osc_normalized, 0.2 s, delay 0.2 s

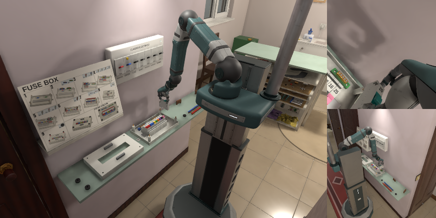R -84 -468 167, -19 4 -98, 1 -100 -5, 24, tips 16 19 124, 15 73 125, 6 44 63. Base. Camera 868 347 936, -63 -54 -56, -66 75 3

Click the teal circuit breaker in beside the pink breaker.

[0.050, 0.064, -0.171, -0.001, -0.016, -0.013, 0.81, 0.000, 0.000, 0.000, 0.000, 0.000, 0.000, 0.000, 0.000, 0.000, 0.000, 0.000, 0.000]
